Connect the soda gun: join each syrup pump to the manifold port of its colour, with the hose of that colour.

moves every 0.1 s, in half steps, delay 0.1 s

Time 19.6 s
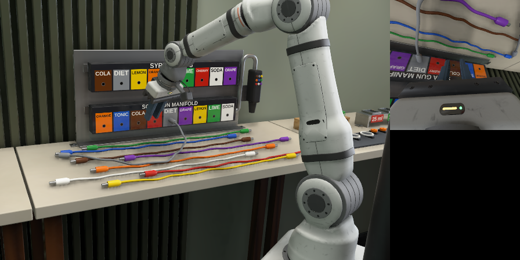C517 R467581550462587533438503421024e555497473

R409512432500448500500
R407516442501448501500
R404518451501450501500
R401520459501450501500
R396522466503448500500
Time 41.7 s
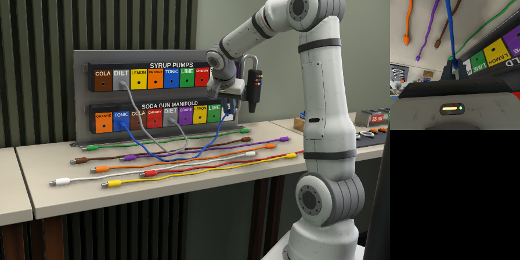C517 R531577578519584551406499535014e563496476

R452406435504446499500
R439418442501446499500
R428434453497446500500
R406460470492446500500
R390480486489448500500
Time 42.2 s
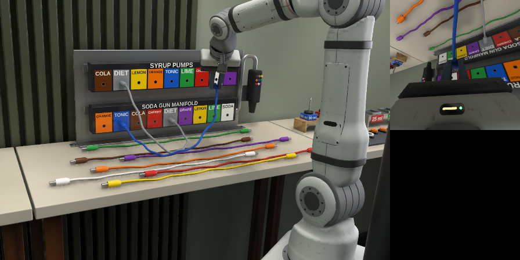C517 R513554561490583554402500481014e574493456

R385500504489454497500
R395510520489462497500
R423514535493476498500
R455512543
R482506528
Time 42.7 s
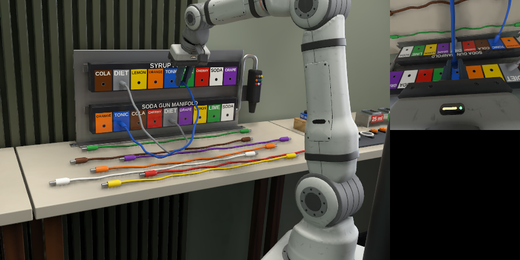C517 R490556566478587543411500454014e564495468

hold
hold
hold
hold
R495500510497498500500
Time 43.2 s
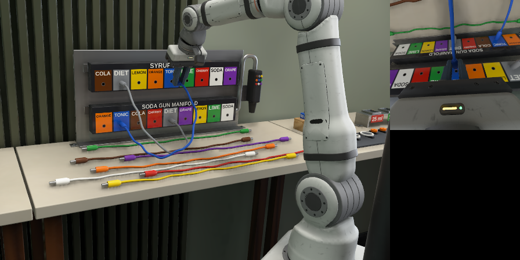C517 R489556568478587544411500454014e561496471

R490500518
R488502522
R490500518
R491500517
R490500521500500500500
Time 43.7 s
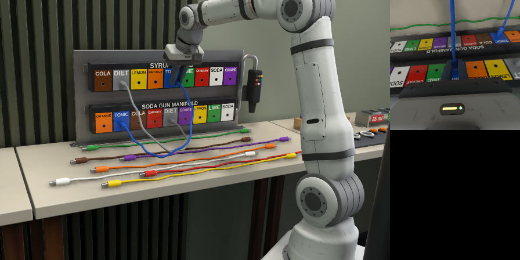C517 R486556573477588542412500453014e558497476

R489498524
R487498527
R484500532
R482500536
hold
